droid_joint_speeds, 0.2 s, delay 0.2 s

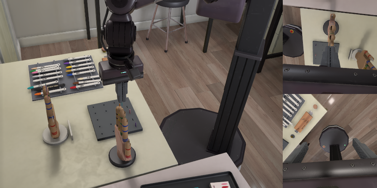R joints 156 -5 -135 97 -28 59 -161, 442 36 1143, 0 0 -100, 0 -100 0, 110. L joints 34 129 -59 95 -70 30 22, 198 657 1039, 0 0 -100, 75 66 0, 0. Torso joints 738. Base. Camera -82 1253 1626, 26 -71 -66, -93 -37 3

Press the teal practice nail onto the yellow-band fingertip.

[0.00, 0.00, 0.00, 0.00, 0.00, 0.00, 0.00, 0.00, 0.03, -0.04, -0.07, 0.02, 0.05, -0.05, 0.03, 1.00, 0.000, 0.000, 0.000, 0.00]
